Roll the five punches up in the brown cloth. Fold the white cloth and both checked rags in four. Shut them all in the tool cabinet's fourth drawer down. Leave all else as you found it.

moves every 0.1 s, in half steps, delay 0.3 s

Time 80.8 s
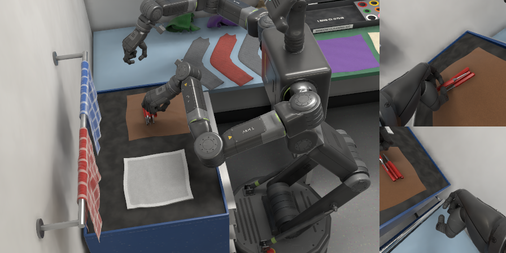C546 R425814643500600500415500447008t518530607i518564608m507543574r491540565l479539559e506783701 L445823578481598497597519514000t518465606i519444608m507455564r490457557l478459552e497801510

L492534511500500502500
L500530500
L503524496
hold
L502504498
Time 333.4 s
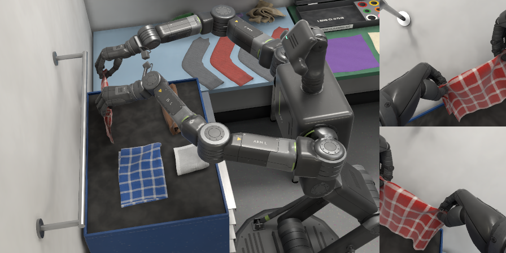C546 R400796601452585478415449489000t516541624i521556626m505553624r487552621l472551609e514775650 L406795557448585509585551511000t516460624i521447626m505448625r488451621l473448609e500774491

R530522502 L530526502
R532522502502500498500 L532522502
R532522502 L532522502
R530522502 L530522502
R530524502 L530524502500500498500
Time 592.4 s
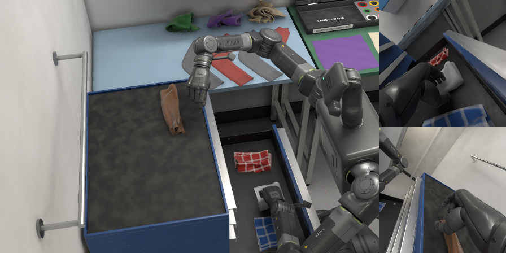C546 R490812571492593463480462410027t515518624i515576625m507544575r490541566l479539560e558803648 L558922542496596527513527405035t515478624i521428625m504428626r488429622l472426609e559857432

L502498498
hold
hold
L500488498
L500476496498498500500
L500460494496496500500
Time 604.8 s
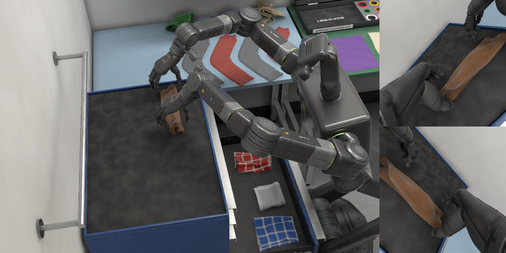C546 R457821613500600500408500462078t515500624i521593626m504593625r488594622l472595607e539791670 L465821566500600500599500488074t515498624i521409625m504409626r487408622l473407608e535775496

Re500498500 Le498506500
hold
hold
L503498497
hold
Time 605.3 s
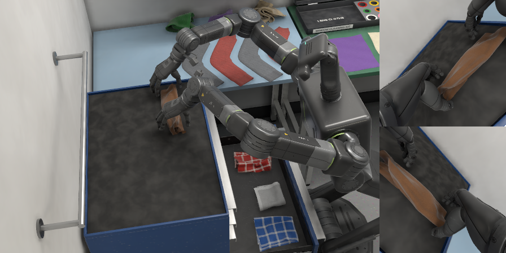C546 R457826613500600500408500462078t515500624i521593626m504593625r488594622l472595607e539793671 L465826566500600500599500487074t515498624i521409625m504409626r487408622l473407608e534777496

R502500500 L502500498
R502502500 L502502500
R504504499 L504504499
R503506497 L504506499
R503508497 L503508497
R502508498 L502508498
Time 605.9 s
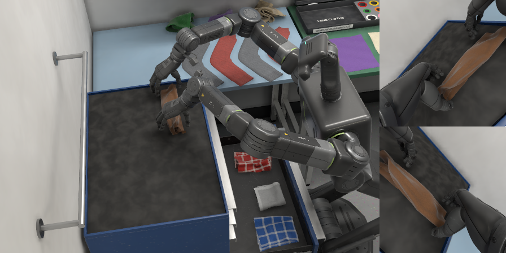C546 R457827613500600500408500462078t515500624i521593626m504593625r488594622l472595607e539792671 L465827566500600500599500488074t515498624i521409625m504409626r487408622l473407608e534776496

R502508500 L502508498502502500500
R502508500 L502508498
R504508499 L503508497
R503508497 L504510499
R503508497 L502510500
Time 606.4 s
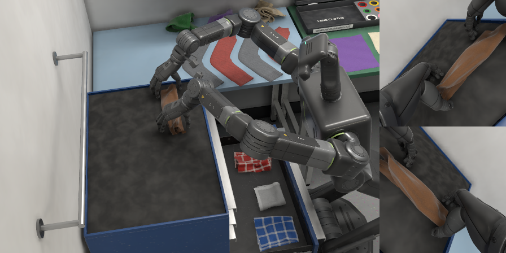C546 R457829613500600500408500462078t515500624i521593626m504593625r488594622l472595607e539793672 L465829566500600500599500487074t515498624i521409625m504409626r487408622l473407608e534777496

R502506498 L502508500
R502496500 L503498497
Lm501499500
L502496498
hold
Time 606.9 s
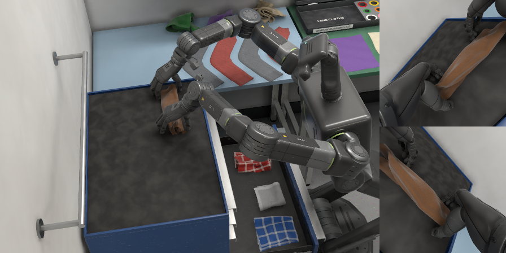C546 R457831613499600500408499462078t515500624i521593626m504593625r488594622l472595607e540794672 L465831566500600501599500487074t515498624i521409625m503409625r487408622l473407608e533779495

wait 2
L504498499
R502500498 L502500500
R502502498 L502504500
R502504498 L502506498
R504506499 L503506497
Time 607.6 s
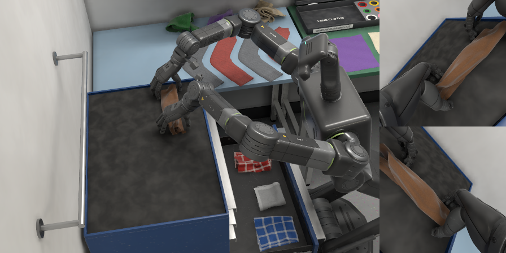C546 R457831613500600500408500462078t515500624i521593626m504593625r488594622l472595607e540794672 L465831566500600500599500487074t515498624i521409625m504408625r487408622l473407608e533779495

Lm500500501
L502506498m499500501
R502506498
hold
Rm500500501
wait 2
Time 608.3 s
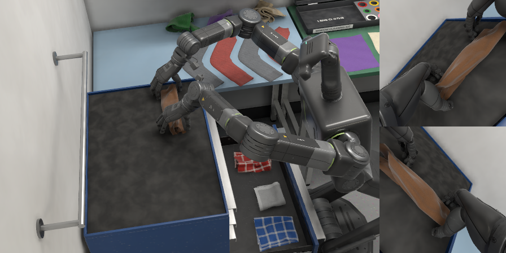C546 R457831613499600500408499462078t515500624i521593626m504593625r488594622l472595607e540794672 L465831566499600501599501486074t515498624i521409625m504409625r487408622l473407608e533779495

Rt500504500i500497500m500496501r500497500l500497501 Lt500495500i500505500m500504500r500504500l500502501
Rt500505500i500496500m500495500r500496500l500496502 Lt500494500i500506500m500505500r500505500l500503501
R502504500i500496500r500496500 Li500506500r500505500l500504501
Rt500506500i500496500m500495500r500496500l500493501 L503504497t500494500i500506500m500505500r500505500l500506501
Ri500496500m500495500r500496500l500495500 Lt500494500i500506500m500505500r500505500l500505500
Rt500506500i500496500m500495500r500496500l500498500 Lt500494500m500505500r500505500l500504500
Rt500506500i500496500m500495500r500495500l500502499 Lt500494500i500505500m500505500r500505500l500504500
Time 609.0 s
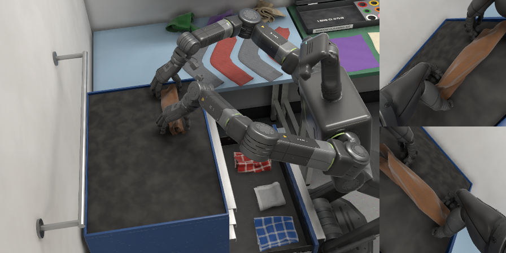C546 R457831613499600500408499462073t515502624i521589626m504591625r488590622l472590609e539794672 L465831566499600501599501486068t515495624i521415625m504411625r487413622l473412609e533779495

Rt500506500i500496500m500495500r500495500l499503498 Lt500494500i500505500m500505500r500505500l500504500
Rt500506500i500495500m500495500r500495500l499504498 Li500505500m500505500r500505500l500504500
Rt500506500m500495500r500495500l499504498 Lt500495500i500505500m500504500r500505500l500504500
Rt500506500i500495500m500495500r500495500l499508498 Lt500495500i500505500m500504500r500505500l500504500
Rt501506500m500495500r500495500 Lt500495500i500505500m500504500r500505500l500504500
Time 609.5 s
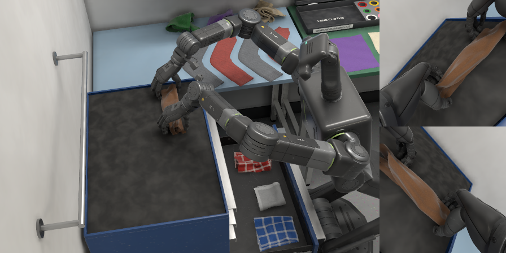C546 R457831613499600500408499462063t515507624i521585625m504585625r488582622l473582611e539794672 L465831566500600501599500487056t515489624i521419625m504418625r487422622l473420609e533779495

Rt501506500i500495500m500495500r500495500 Lt500495500i500505500m500504500r500505500l500504500
Rt500506500i500495500m500496500r500495500 Lt500495500i500505500m500504501r500505500l500504500
Rm500496500r500494500 Lt500495500i500505500m500504501r500505500l500504500
Rt500505500i500495500m500496500r500494500 Lt500495500i500505500m500504500r500505500l500504500
Rt500505500i500495500m500496500r500494500 Lt500495500i500505500m500505500r500505500l500505500
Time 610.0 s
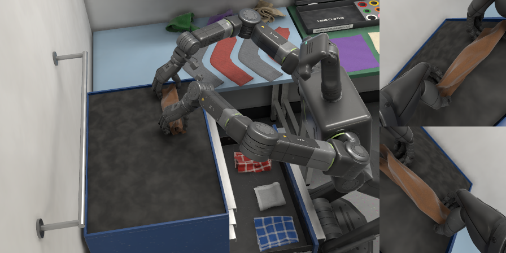C546 R457831613499600500408499462052t515512624i521582625m504577625r488574622l472590609e539794672 L465831566500600501599500487046t515485624i521422625m504425625r488430622l473426609e533779495

Ri500495500m500496500r500494500 Lt500495500i500505500m500505500r500505500l500505500
Rt500505500i500495500m500496500r500494500 Lt500495500m500505500r500505500l500505500
Ri500494500m500496500r500494500 Lt500495500i500506500m500505500r500505500l500505500
Rt500505500m500496500r500494500 Lt500494500i500506500m500505500r500505500l500505500
Rt500505500i500494499m500496500r500494500 L502504500t500494500i500506500m500505500r500506500l500506500
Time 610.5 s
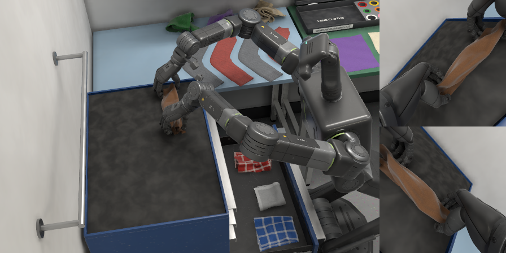C546 R457831613499600500408499462044t515515624i521578626m504571625r488565622l472590609e539794672 L465831566500600501599500487036t515480624i521427626m504431625r488438622l472433609e533779495

Rt500505500i500494499m500496500r500494500 Lt500494500i500507500m500505500r500506500l500506500
Ri500495500m500496500r500494499 Lt500494500i500508499m500505500r500506500l500506500
R502504500t500505500i500496500m500496500r500494499 Lt500494500i500508499m500505500r500506500l500506500
Rt500506500i500496500m500496500r500495500 L503506497t500494500i500508499m500505500r500506500l500506500
Rt500506500i500495500m500496500r500496500 Lt501494500i500505500m500505500l501506500
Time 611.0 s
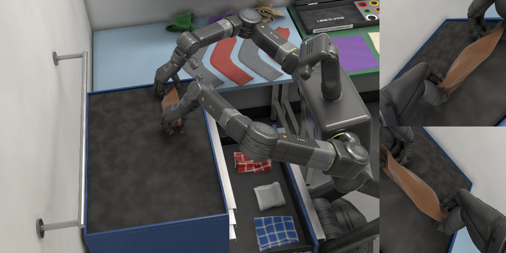C546 R457831613500600500408500462034t515518624i521571625m504564625r488555622l472590609e539794672 L465831566500600501599501487022t515473625i521433626m504439625r487446622l472442609e533779495

Rt501507500i500496500m500496500r500496500 Lt501493500i500505500m500505500
R500504498t501507499i500496500m500495500 L500504498t501492499i500505500m500505500
Rt500508499i500495500m500495500 Lt500490499i500506500m500505500
Rm500495500 Lt500490499i500506500m500506500
Rt500505500i500495500m500495500 Li500506499
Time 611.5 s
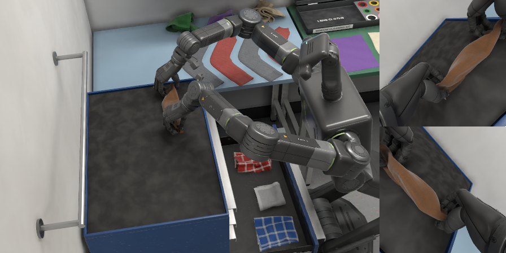C546 R457831613500600500408500462024t515522625i521565625m504558625r488548622l472590609e539794672 L466831566500600501599500487008t515468626i521443626m504447626r487453622l473451610e533779495

Rt500504500i500495500m500495500 Lt500490499i500507498
R504506499t500504500i500495500m500495500 Lt501490497i499505498m500503498
Rt500505500i500494500m500495500 Lt501485495i499507497m500504497
R502504500t500505500i500494500m500497500 L502504498t501482494i498509497m501506497
Rt501506500i500493500
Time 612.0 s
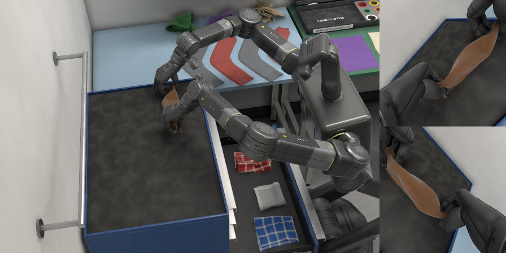C546 R457831613500600500408499462010t515530624i521558626m504550625r488547622l472590609e539794672 L465830566500600501599500487000t515464626i522448626m504451627r487453622l473451610e533779495

Rt501507500i500493499
R502506500t500508499i500493498 L502504498
R502506500t500509499
hold
Rt501510498m500497499
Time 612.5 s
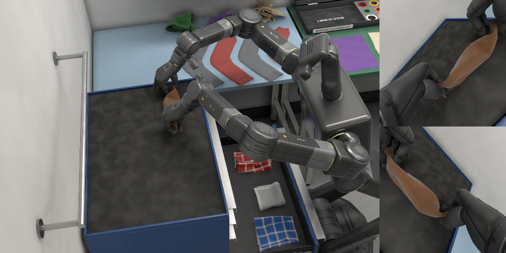C546 R457831613500600500408500462002t515532626i521551626m504548626r488547622l472590609e539794672 L465830566500600501599500487000t515463626i521448626m504451626r487453622l473451610e533779495

R500504500t501515496i499493498m501496498
Rt501517495i499491497
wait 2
Rm500495497
hold
R502506500
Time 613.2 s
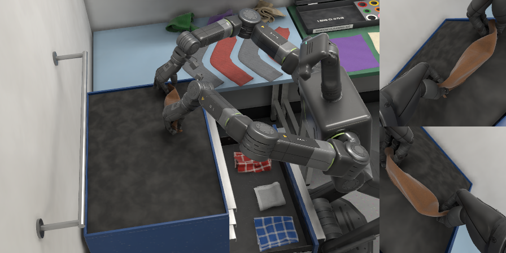C546 R457830613500600500408500462000t515535626i521549625m504548626r488547622l472590609e539794672 L465830566500600501599500487000t515463626i521448626m505451627r487453622l473451610e533779495

hold
hold
R502504500
hold
Rt501516495
hold
hold
R502506500
hold
hold
R502504500
hold
hold
hold
hold
hold
R502506500
hold
hold
R502504500
L502506498
hold
hold
L502504498
R502506500
hold
hold
R502504500
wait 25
Rt501519494i499491497m501495498 Lt502480493i499510496
Rt502526490i498487495m501493497 Lt503473489i499514494m500508495
Rt502528489i498486494m501493496l500499500 Lt503470488i499515494m500509495
hold
Rm500493496
Ri502485494l500498500 L502504498
hold
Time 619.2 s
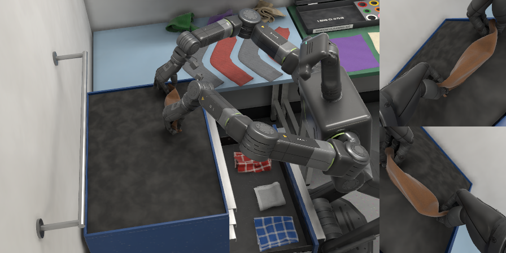C546 R457831613500600500408500462000t515535626i520549625m505547626r488547622l472590609e539794672 L465831566500600501599500487000t515462626i521448626m503451626r487453622l473451610e533779495

hold
Rl500499500
Rl500498500
hold
hold
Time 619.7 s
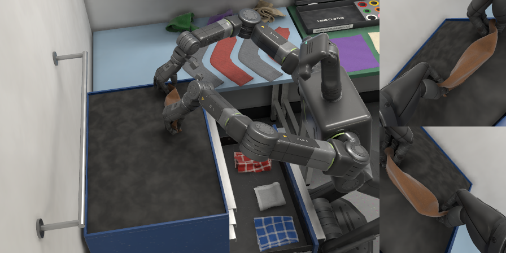C546 R457831613500600500408500462000t516535626i523549625m503546625r488547622l472587609e539794672 L465831566500600501599500487000t515462626i522448626m503452626r487453622l473451610e533779495

Rl500499500
hold
R503500497l500499500 L502500498
R503496497l500499500 L501496496
R503490497502500498500l500499500 L501490496498500500500
R504484499l500499500 L503484495
R504480499l500499500 L503478497
R504480499i496486494 L505478497
R504480499l500499500 L503480497
R502480500500498500500 L503482497
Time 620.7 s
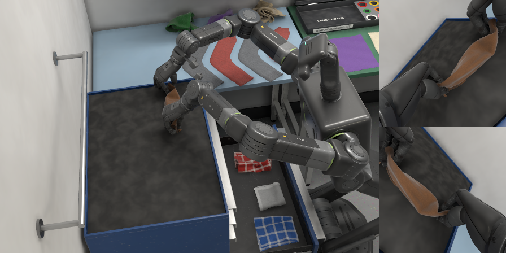C546 R457829613501600500408501462000t516536626i523549625m503546625r488547622l472583609e539794671 L465829566500600500599500487000t515462626i522448626m503452626r487453622l473451610e534778495

R502478500l500499500 L501482496
R502480500l500499500 L502482498
R504480501 L501480496
R504482501l500499500 L503480497
R504482501 L503482495
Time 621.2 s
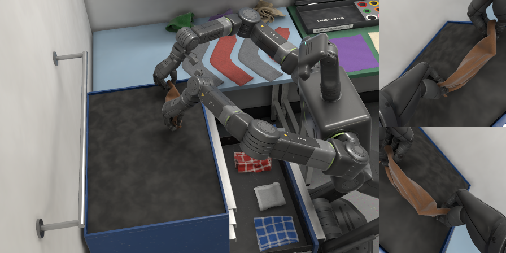C546 R457825613501600500408501461000t516536626i524549625m504545625r488547622l472581609e539793671 L465825565500600500599500487000t515462626i522448626m503452626r487453622l473451610e534777495

R504484499l501499500 L503486495
R502488500l501498500 L501490496
R502492500 L502492498
R502494500l500499500
Rl500499500
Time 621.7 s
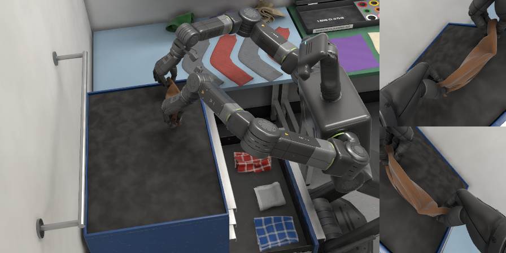C546 R458822614501600500408501461000t516536626i524549625m504545625r488547622l472580609e539792671 L465822565500600500599500487000t515462626i522448626m503452626r487453622l473451610e535776496

hold
Rl500499500
Rl500499500
hold
Rl500499500
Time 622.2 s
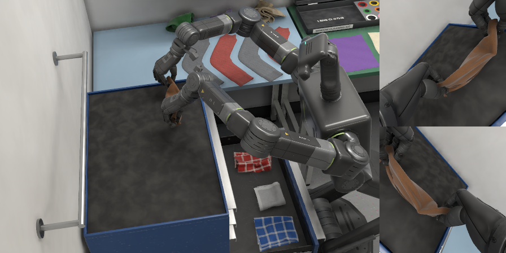C546 R457821614501600500408501461000t516536626i524549625m504545625r488547622l473578609e539791671 L465821565500600500599500487000t515462626i522448626m503452626r487453622l473451610e535776496

hold
Rl500499500
Rl500499500
hold
Rl500499500
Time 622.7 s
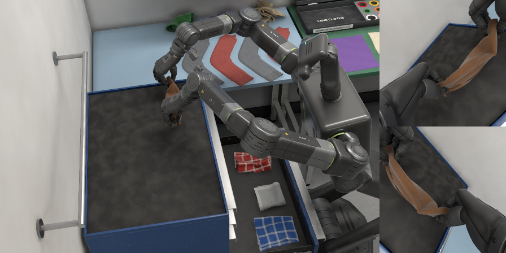C546 R457821614501600500408501461000t516536626i524549625m504545625r488547622l473577609e539791670 L465821565500600500599500487000t515462626i522448626m503452626r487453622l473451610e535776496

Rl500499500
R502492498l500499500 L503492497
R502486498l500499500 L503488497
R504480499l500499500 L503480497
R504476499l500499500 L503476497
R504474499l500499500 L503474497
